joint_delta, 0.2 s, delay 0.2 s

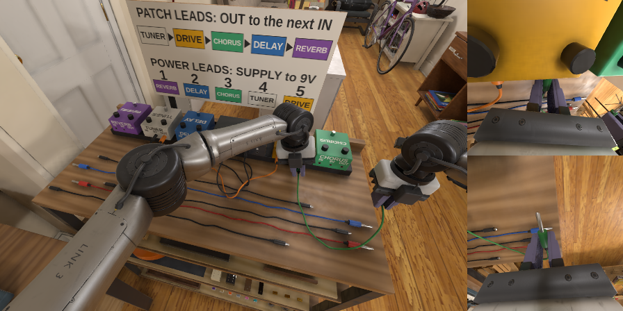R joints 102 45 -100 93 -82 88 -132, 564 -260 96, 0 0 -100, -1 -100 0, 13. L joints 90 0 -91 49 -78 76 -132, 650 -76 53, 0 -30 -95, 0 -95 30, 13. Torso joints 228. Base. Camera 237 19 517, 66 16 -73, 23 -97 0

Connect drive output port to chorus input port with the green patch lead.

R501497501493500501496488 L499453509381504511428487 B500500500
